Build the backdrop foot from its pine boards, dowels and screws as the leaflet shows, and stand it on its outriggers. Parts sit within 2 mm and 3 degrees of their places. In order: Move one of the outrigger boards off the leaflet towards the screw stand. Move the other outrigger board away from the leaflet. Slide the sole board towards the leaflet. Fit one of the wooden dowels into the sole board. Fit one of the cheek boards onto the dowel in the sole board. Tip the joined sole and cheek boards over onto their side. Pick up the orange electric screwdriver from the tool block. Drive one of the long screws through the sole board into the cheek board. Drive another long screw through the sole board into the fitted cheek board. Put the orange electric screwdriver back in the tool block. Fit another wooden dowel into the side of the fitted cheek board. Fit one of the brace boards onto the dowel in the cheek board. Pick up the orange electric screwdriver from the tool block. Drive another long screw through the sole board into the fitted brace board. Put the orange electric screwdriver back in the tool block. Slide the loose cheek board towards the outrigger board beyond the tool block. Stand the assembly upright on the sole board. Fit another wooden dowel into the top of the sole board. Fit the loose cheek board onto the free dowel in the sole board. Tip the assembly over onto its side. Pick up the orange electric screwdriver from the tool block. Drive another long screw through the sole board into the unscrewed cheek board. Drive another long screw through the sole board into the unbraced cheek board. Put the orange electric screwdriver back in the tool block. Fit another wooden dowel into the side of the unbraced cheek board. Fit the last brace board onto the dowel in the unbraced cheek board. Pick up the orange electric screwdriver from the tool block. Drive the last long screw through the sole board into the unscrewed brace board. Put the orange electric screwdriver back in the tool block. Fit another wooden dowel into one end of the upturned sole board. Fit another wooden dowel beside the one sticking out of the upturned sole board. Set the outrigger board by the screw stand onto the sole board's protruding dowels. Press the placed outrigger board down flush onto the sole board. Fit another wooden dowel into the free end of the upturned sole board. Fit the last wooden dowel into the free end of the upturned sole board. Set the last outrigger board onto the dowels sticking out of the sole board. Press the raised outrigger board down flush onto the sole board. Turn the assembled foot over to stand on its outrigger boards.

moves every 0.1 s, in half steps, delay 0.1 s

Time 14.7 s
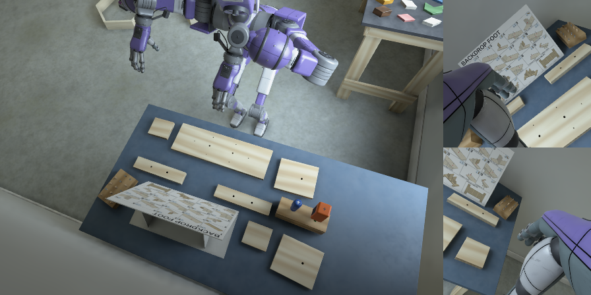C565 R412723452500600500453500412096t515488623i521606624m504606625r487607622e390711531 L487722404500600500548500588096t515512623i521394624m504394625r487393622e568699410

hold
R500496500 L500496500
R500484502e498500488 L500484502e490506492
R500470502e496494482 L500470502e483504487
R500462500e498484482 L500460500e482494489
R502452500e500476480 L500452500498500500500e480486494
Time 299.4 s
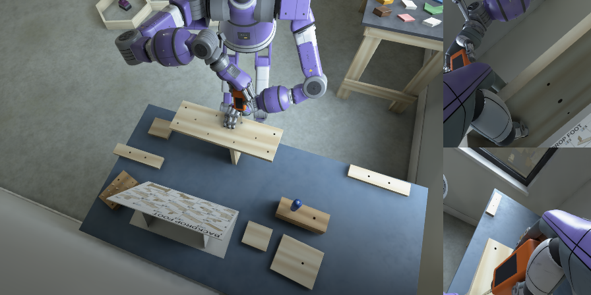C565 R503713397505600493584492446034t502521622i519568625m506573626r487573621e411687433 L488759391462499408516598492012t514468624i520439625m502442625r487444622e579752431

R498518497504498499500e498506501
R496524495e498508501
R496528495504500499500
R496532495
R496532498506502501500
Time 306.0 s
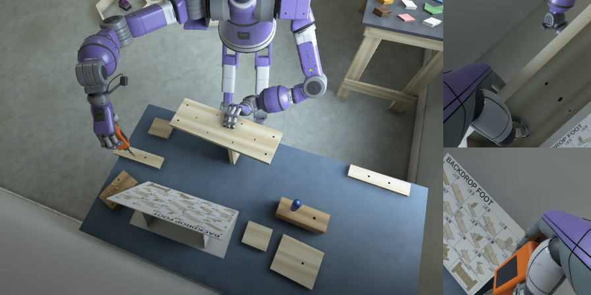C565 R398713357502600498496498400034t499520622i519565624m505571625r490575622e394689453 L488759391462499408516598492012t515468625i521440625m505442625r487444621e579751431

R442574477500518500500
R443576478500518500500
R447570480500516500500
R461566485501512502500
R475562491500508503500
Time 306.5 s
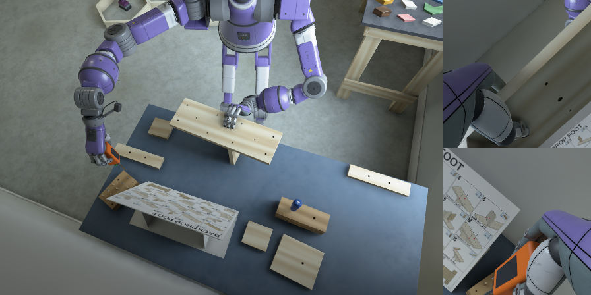C565 R383734351502600498480499402034t499520622i519565624m505571625r490575622e396696449 L488759391462499408516598492012t515468625i521440625m505442625r488445621e579752431

R489548496
R497538500
R500522500
R501510502
R501500502
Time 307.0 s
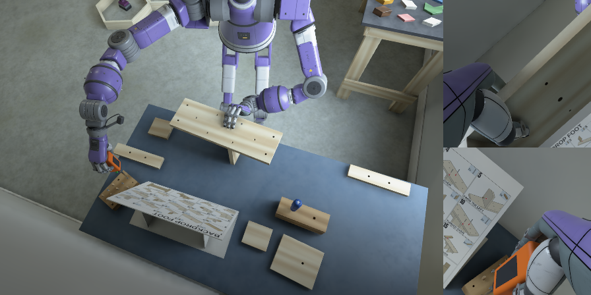C565 R380745350501600498478498402034t499520622i519565624m505571625r490574622e397700448 L488759391462499408516598492012t515468625i521440625m505442625r488444621e579752431

hold
R500498500
hold
hold
R501500502
R500502500
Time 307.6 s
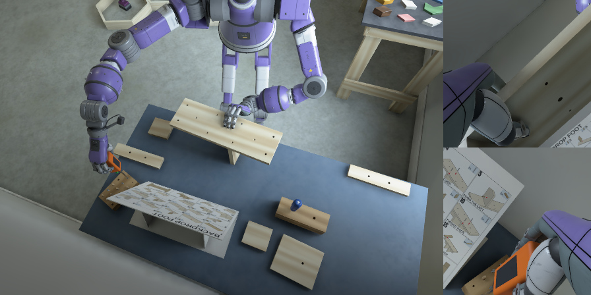C565 R380745350501600498478498402034t499520622i519565624m505571625r490574622e397701449 L488759391462499408516598492012t515468625i521440625m505442625r488444621e579752431

R500506500
R502510499
R502512499
R502510499
R501512502
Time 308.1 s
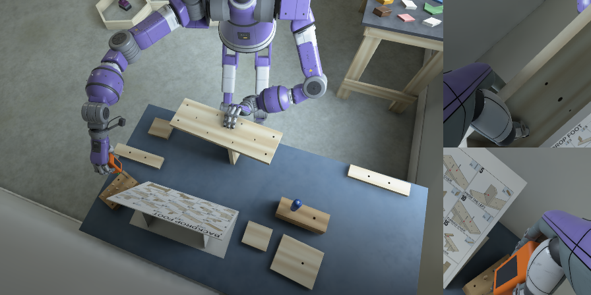C565 R380748350501600497478498402034t499520622i519565624m505571625r490574622e397702448 L488759391462499408516598492012t515468625i521440625m505442625r488445621e579752431

hold
R497508502
R498502501
R500486500502500499500
R501470502e499480498
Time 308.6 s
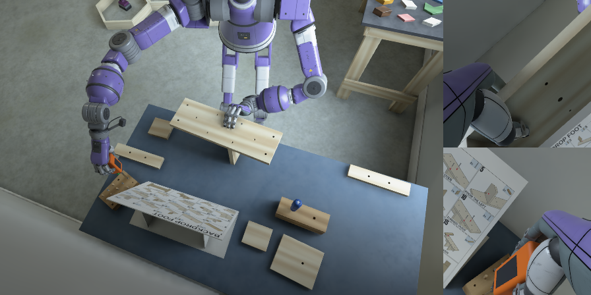C565 R380748350501600498478498402034t500520622i519566624m505571625r490574622e397702448 L488759391462499408516598492012t515468625i521440625m505442625r487444621e579752431

R501456502
R500454503
R500456500
R500456500
R500464500
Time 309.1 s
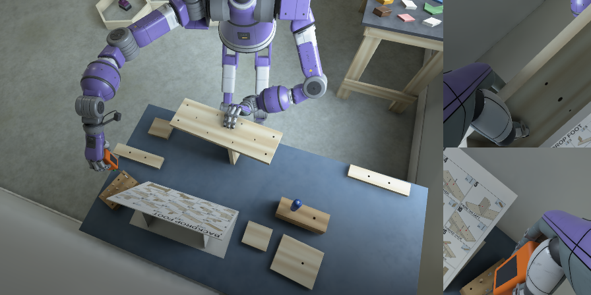C565 R380738350501600498478498402034t500520622i519566624m505571625r490574622e397697448 L488759391462499408516598492012t515468625i521440625m505442625r488444621e579752431

R500476500
R500488500
hold
hold
R510484503
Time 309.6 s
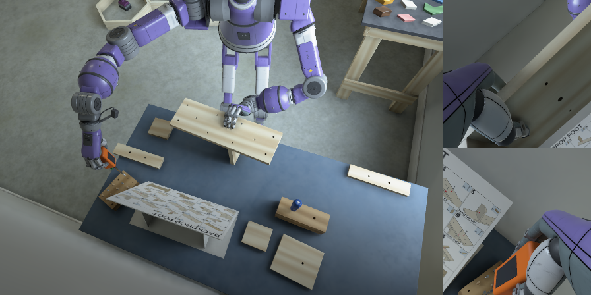C565 R380733350501600498478498402034t500520622i519566624m505571625r490574622e397695447 L488759391462499408516598492012t515468625i521440625m505442625r488444621e579752431

R522470506 Lt506449468m500514493
R536448508
R549432511
R557422512
R560420512e502462503
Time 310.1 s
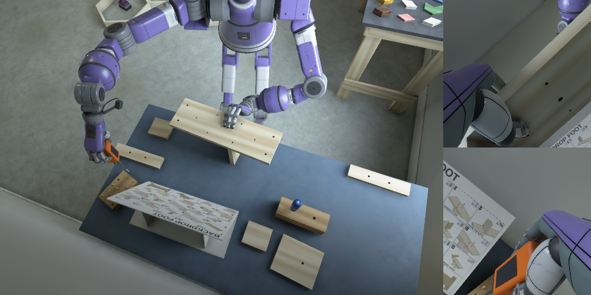C565 R389721352501600498478498402034t500520622i519566624m505571625r490574622e396692449 L488759391462499408516598492012t516468625i521440625m505442625r488444621e579752431

R560418512
R560416512
R560418512
R560420512
R564424511499500498500
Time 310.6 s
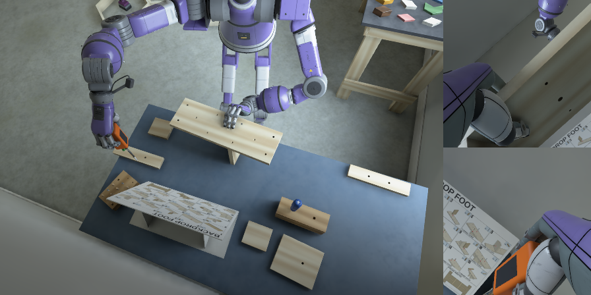C565 R407697355501600498478498402034t500520622i519566624m505571625r490574622e399680447 L488759391462499408516598492012t516468625i521440625m505442625r488445621e579752431

R568436513
R581456516e517472489
R586476517e514482492
R596490520e514488489
R597496518e517488487
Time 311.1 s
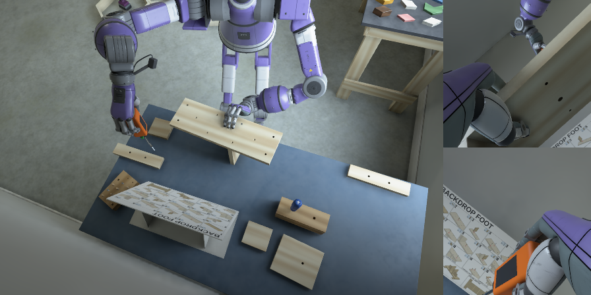C565 R430687359502600497478498403034t500520622i519566624m505571625r490574622e404674444 L488759391462499408516598492012t516468625i521440625m505442625r488445621e579751431

R597498518e522488483
R599498520500500497500e525486480
R597498521
R599496520
R599502520
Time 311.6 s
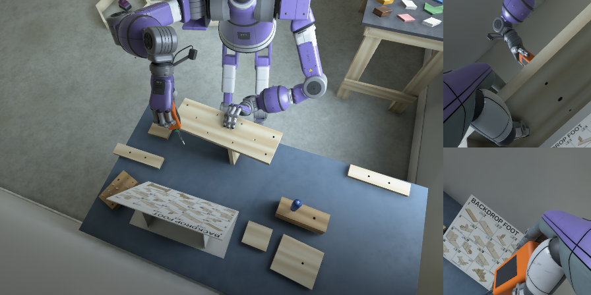C565 R457687364503600497478498403034t500520622i519566624m505571625r490574622e411671438 L488759391462499408516598492012t516468625i521440625m505442625r488445621e579751431

R595506518
R595514518e545486473
R592518518
R590520519499498498500
R587524518
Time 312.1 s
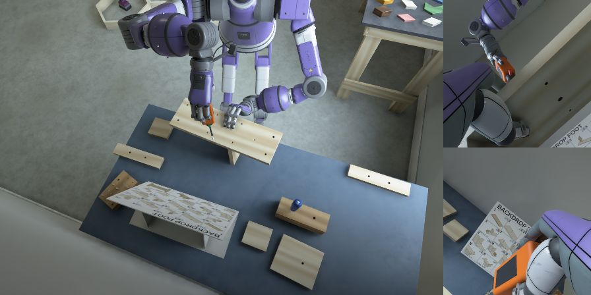C565 R483692369503600497478497402034t500520622i519566624m505571625r490574622e424668430 L488759391462499408516598492012t516468625i521440625m505442625r488444622e579751431

R568528513
R550534509
R525534506e510508493
R507528502
R500518500
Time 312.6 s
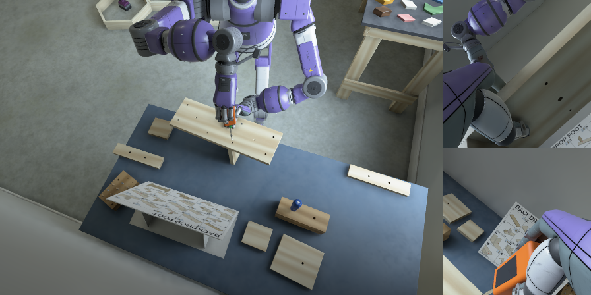C565 R495701371504600497478497402034t500520622i519566624m505571625r490574622e430671426 L488759391462499408516598492012t516468625i521440625m505442625r488444622e579751431

R500508500
hold
hold
hold
hold
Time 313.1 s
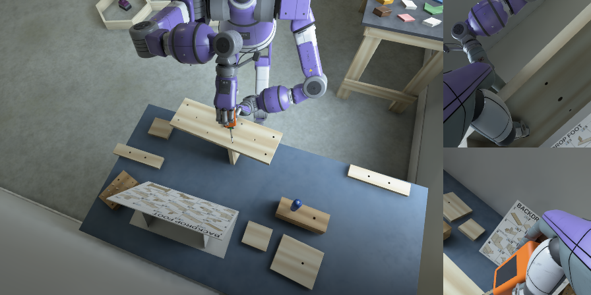C565 R495702371504600497478497402034t500520622i519566624m505571625r490574622e430671426 L488759391462499408516598492012t516468625i521440625m505442625r488445621e579751431

hold
hold
R498498501
hold
R500498500
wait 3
R501500502
R503504500
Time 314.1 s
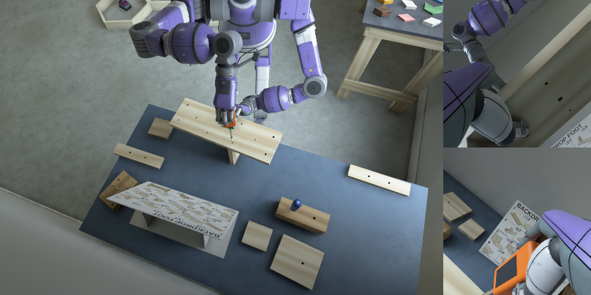C565 R494702371504600497478498402034t500520622i519566624m505571625r490574622e430672426 L488759391462499408516598492012t516468625i521440625m505442625r488445621e579751431

R503504500
R501502502
R501502502
R501500502
hold
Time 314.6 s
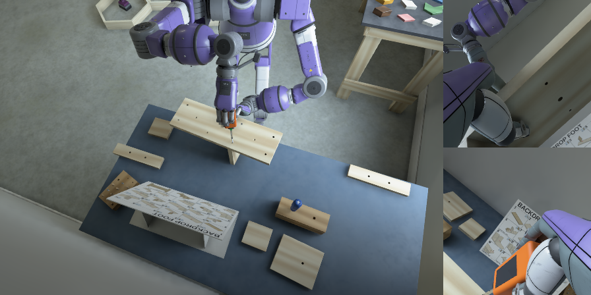C565 R495703371504600497478497402034t500520622i519566624m505571625r490574622e430672426 L488759391462499408516598492012t516468625i521440625m505442625r488445621e579751431

hold
hold
R498496501
R497496502
R495494504
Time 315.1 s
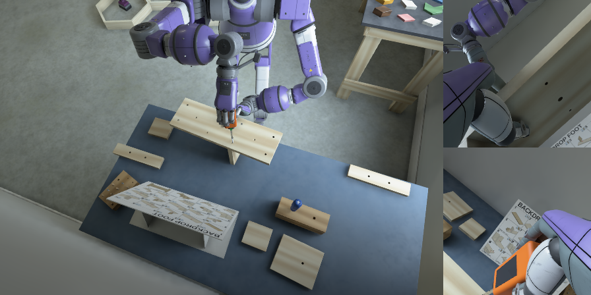C565 R495703371504600497478498402034t500520622i519566624m505571625r490574622e430672426 L488759391462499408516598492012t516468625i521440625m505442625r488445621e579751431

hold
R500496503
hold
hold
hold
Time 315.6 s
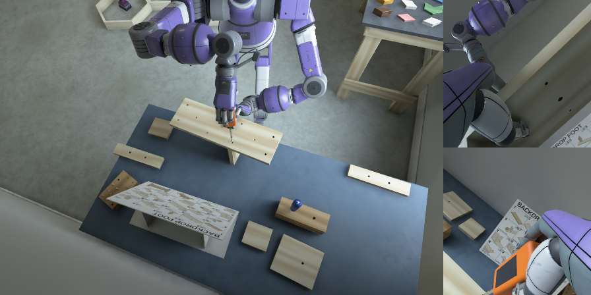C565 R494703372504600497478498402034t500520622i519566624m505571625r490574622e429672426 L488759391462499408516598492012t516468625i521440625m505442625r488445621e579751431

hold
R498500501
R498504501
R499506498
R500506500
R500506500
R500504500
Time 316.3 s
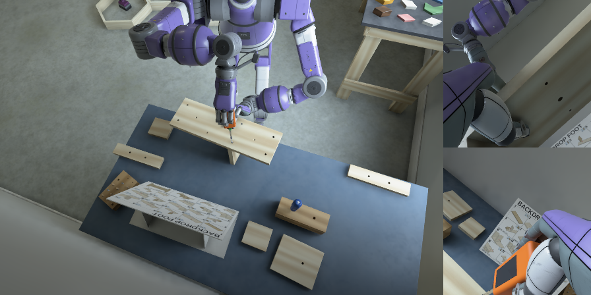C565 R494705372504600497479497402034t500520622i519566624m505571625r490574622e429673426 L488759391462499408516598492012t516468625i521440625m505442625r488445621e579751431

R500502500
hold
hold
hold
R501502502
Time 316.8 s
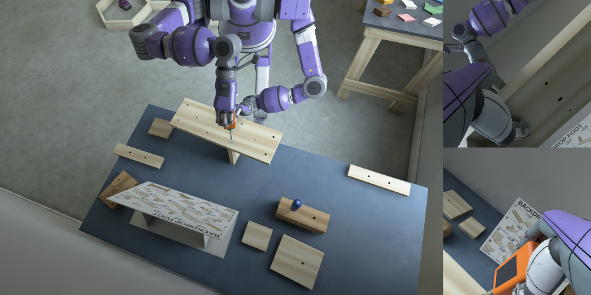C565 R494705371504600497478498402034t500520622i519566624m505571625r490574622e429673426 L488759391462499408516598492012t516468625i521440625m505442625r488445621e579751431

R501506502
R500512500
R500516500
R501518502 L498498501500494503500
R501516502 L498500501499490506500
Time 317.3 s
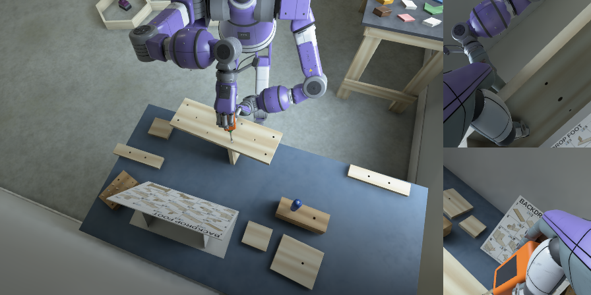C565 R494709371504600497478497402034t500520622i519566624m505571625r490574622e428675425 L488759391462499407516598492012t516468625i521440625m505442625r488445622e579751431

R500516500 L498500501499488508500
R500522500 L498500501499486508500
R500524500503500500500 L498500501500488507500t507449467r501510495
R500526500 L498498501501492504500
R500526500 L498498501500496503500
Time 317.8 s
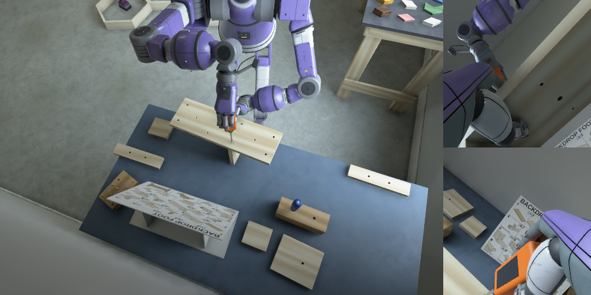C565 R495710371504600496479497402033t498520622i519565624m505571625r490575622e428676425 L488759391472497404511599493012t515468624i521440625m505441625r487443622e574755434

R498528501
hold
hold
R498528501
hold
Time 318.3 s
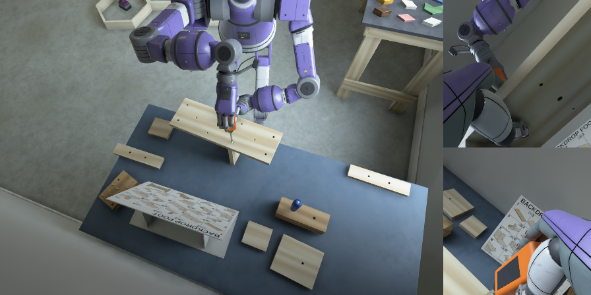C565 R495710371504600496479496402032t496520621i519564624m506571625r490576622e428677425 L488759391473496404511599493012t515468624i521440625m505441625r487443622e573756434

R500528500
hold
R498528501
hold
R498528501 Li498529484r502512494
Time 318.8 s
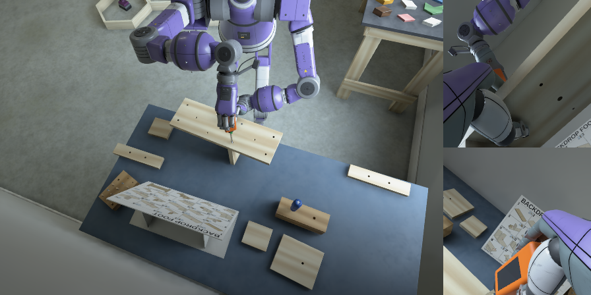C565 R495711371504600495479496402032t495521621i519564623m506571625r490576622e428677425 L488759391473496404511599493012t515468625i521440625m505441625r487443622e573756434

hold
R498528501
hold
R498528501e497506500
R498528501e497506500
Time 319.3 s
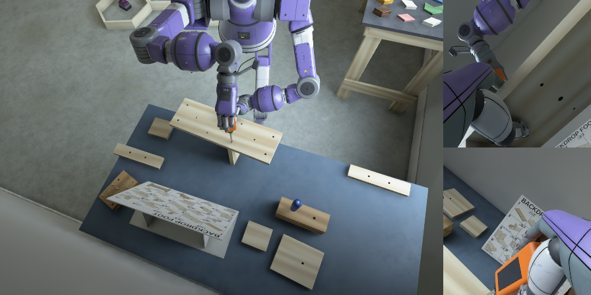C565 R495712371504600495479496402031t493521620i519564623m506571625r490576622e428677425 L488759391473496404511599493012t516468625i522440625m505441625r487443622e573756434

R498528501e499510498
Re500510497 Li497528485
hold
hold
R498526501
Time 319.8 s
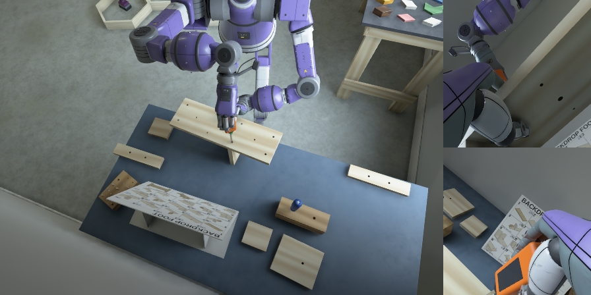C565 R495712371504600495479496402031t493521620i519563623m506571625r490576622e428677425 L488759391473496404511599493012t515468625i522440625m505441625r487443622e573756434

hold
hold
hold
hold
R500526503
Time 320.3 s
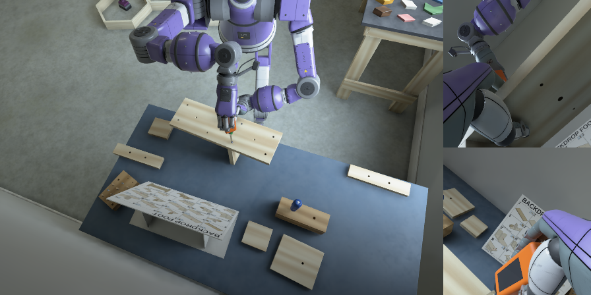C565 R495712371504600495480496402031t492521620i519563623m506571625r490577622e428677425 L488759391473496404511599493012t515468625i522441625m505441625r487443622e573756434

hold
R498528501
hold
R498528501
hold
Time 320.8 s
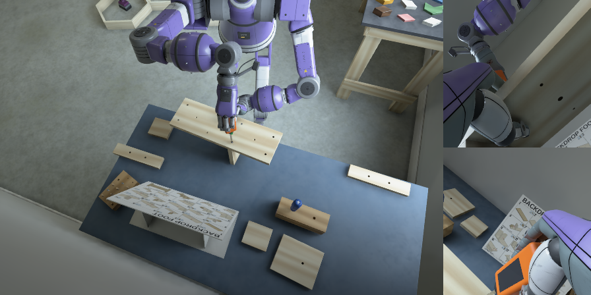C565 R495713371504600495480496402030t491521620i519563623m506571625r490577622e428677425 L488759391473496404511599493012t515468625i522441625m505441625r487443622e573756434

R497528502
R497528502
R498528501
R498528501
R498530501
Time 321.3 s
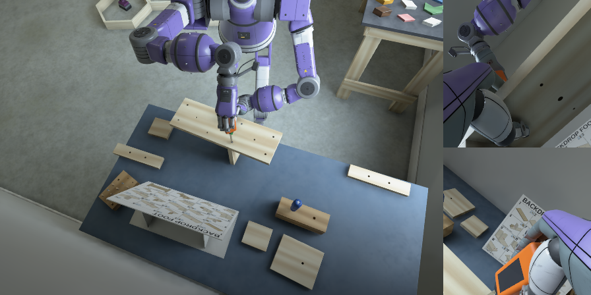C565 R495713371504600495480496402030t491522620i519563623m506571625r491577622e428677425 L488759391473496404511599493012t515468625i522441625m505441625r487443622e573756434

Lt508449467r502512494
hold
R497530502
hold
R498530501
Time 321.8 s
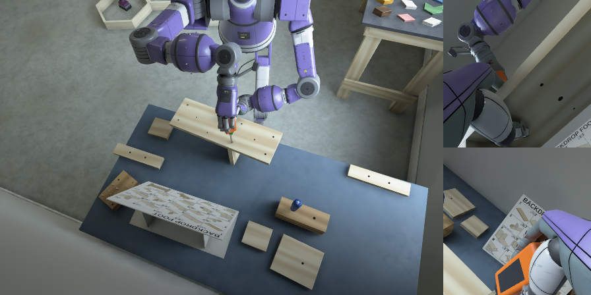C565 R495714371504600495480496402030t490522619i519562623m506571625r491577622e427678425 L488759391473496404511599493012t516468625i522441625m505441625r488443622e573756434

R498530501
hold
hold
hold
R497530502
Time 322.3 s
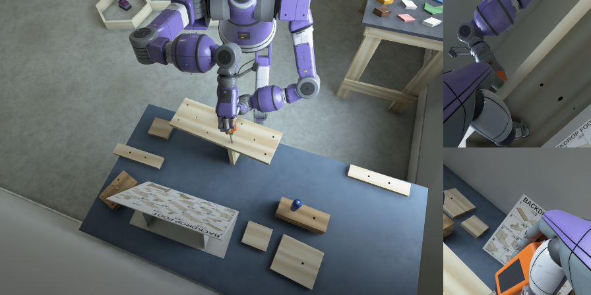C565 R495714371504600495480496402030t490522619i519562623m506571625r491577622e427678425 L488759391473496404511599493012t516468625i522441625m505441625r488443622e573756434

hold
R497532502
hold
R497532502
R498534501 Lt509449467m499515491
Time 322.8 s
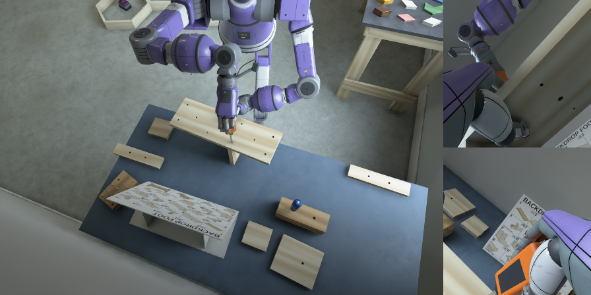C565 R495714371504600494480495402029t489522619i519562623m507571625r491577622e427678425 L488759391473496404511599493012t516468625i522441625m505441625r488443622e573756434

hold
R498534504 Lm501514492
Li498528486m503511495
R497534502
Lm501513493
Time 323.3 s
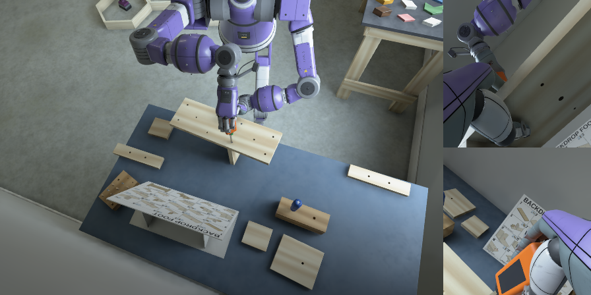C565 R495715371504600494480495402029t488523619i519562623m507571625r491577622e427678425 L488758391473496404511599493012t517468625i521441625m504442625r488444622e574756434

R497534502
hold
R497534502
hold
hold
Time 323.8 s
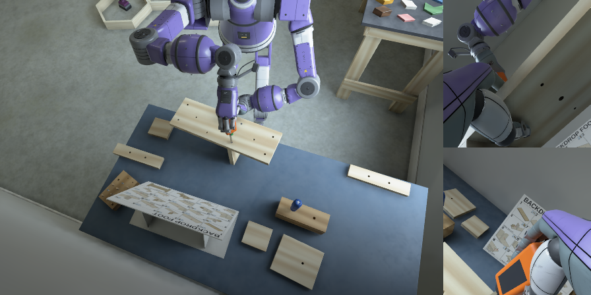C565 R495715371504600494480495402028t487523618i519561623m507571625r491578622e427678425 L488759392473496404511599493012t517469625i521441625m504442625r488444622e573756434

hold
Lt508447466i499524487
hold
R498528501 Lm500512494r501510495
hold
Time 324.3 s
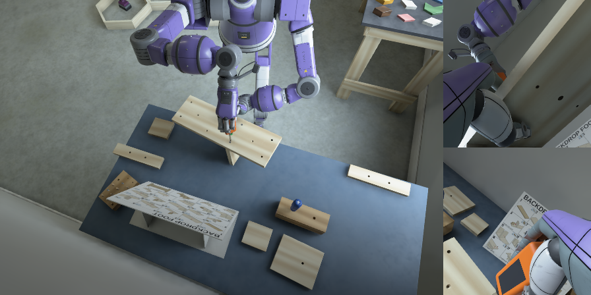C565 R495716371504600496479496402029t488522619i519562623m507571625r490577622e428679425 L488759392473496404511599493012t517470625i520443624m505443624r488444621e574756434

hold
Lt507447467m501511495r501509496
hold
hold
R497524500
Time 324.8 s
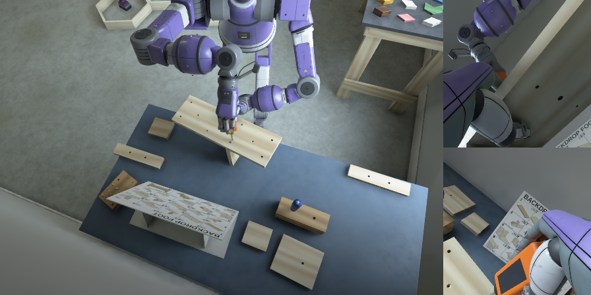C565 R495716371504600496479497402029t489522619i519562623m506571625r490577622e428679425 L488759392474496404511599493012t517470625i520443624m504443624r487444621e573756434

R496518501
R496506501 L500498497500510497500
R498494501 L502498496501520492500
R498478501 L503498498501518492500t506447466i500525487r502509496
R498462501 L502500499501512494500e515482486
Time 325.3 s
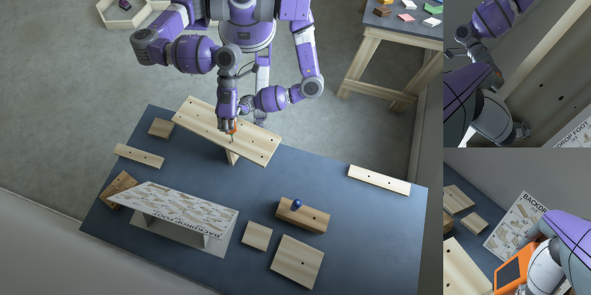C565 R495715371504600497478498402033t497520621i519565624m506571625r490575622e428678425 L488758391465498406515599493012t517470625i520442624m504443624r487445620e577754433

R500458503
R500460503 L500498500
R500472500 Lr500507497
R500480500
hold
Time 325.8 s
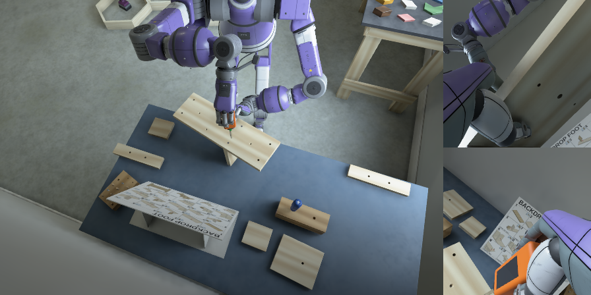C565 R494705371504600497479498402033t498520622i519565624m505571625r490575622e429674425 L488759391462499407516598492012t517469625i520442624m504443624r488445620e579751431

hold
hold
hold
Lt504447466r501508497
R500500500
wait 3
R491488505500496500500e489490509
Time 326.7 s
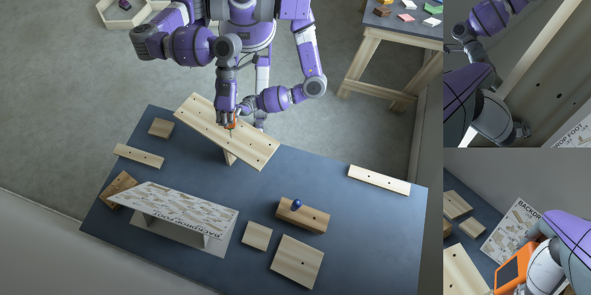C565 R494705371504600497479498402033t498520622i519565624m505571625r490575622e429674425 L488759391462499407516598492012t517469625i520442624m504443624r487445621e579751431

R476476508501490502500
R457456513501482502500
R444442516501476502500
R437434516501472502500
R432432517501470502500
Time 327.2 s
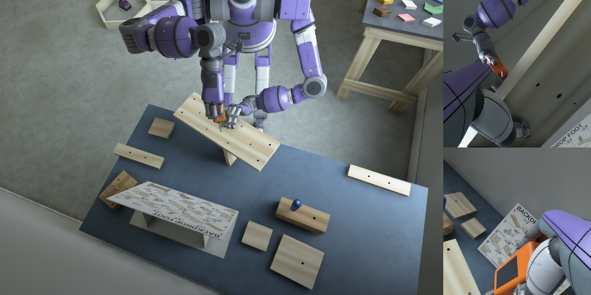C565 R482693375503600499497499400033t498520622i518565624m505571625r490575622e418671433 L488759391462499407516598492012t517469625i520442624m504443624r487445621e579751431

R431430518501470504500
R431430518501470504500e462484539
R435434517501472502500 Lt503447466
R439436516501472502500
R456454511501480502500
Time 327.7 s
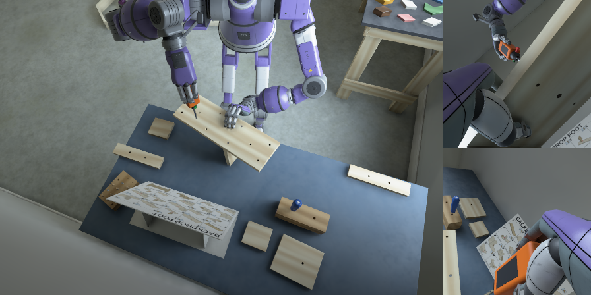C565 R465676379501600500522499402033t499520622i518565624m505571625r490575622e409669441 L488759391462499407516598492012t517469625i520442624m504443624r487445621e579751431

R472470506501488502500
R487486503500494503500
hold
hold
R501498502
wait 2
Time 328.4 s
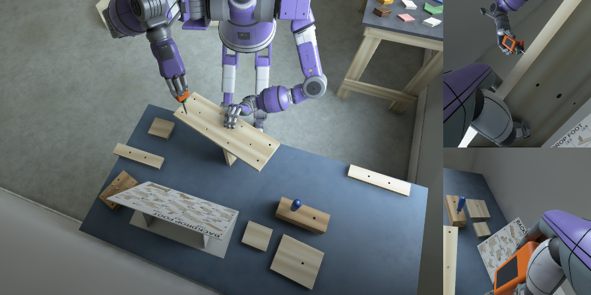C565 R460671381500600500530500405033t499520622i518565624m505571625r490575622e407668444 L488759391462499407516598492012t517469625i520442624m504443624r487445621e579751431

hold
Lt502447466m500510495
R500496500
hold
R501498502
hold
L500494500
L499486498502500499500
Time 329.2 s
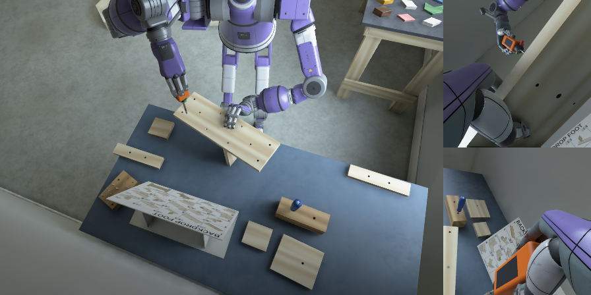C565 R460671381500600500530500405033t499520622i518565624m505571625r490575622e407667443 L488759391462499408516598492012t516469625i520442624m503443624r487445621e579751431

L494476489509498495500
L489466479520496490500
L484462469528494484500
L479462463533492480500e503474478
L479470463537492479500e495474474
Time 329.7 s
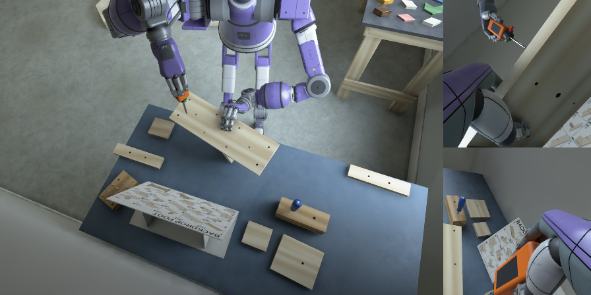C565 R460671381500600500530500405033t499520622i518565624m505571625r490575622e407667443 L485752384468523408528595514012t517469625i519442624m503443624r487445621e581747427

L480478467539494478500t501447466i500527486m501509496e489476473
L481484472539494478500e482476471
L482488473540492479500e474474470
L484494472540492479500e468472469
L483498475539494478500e466470468
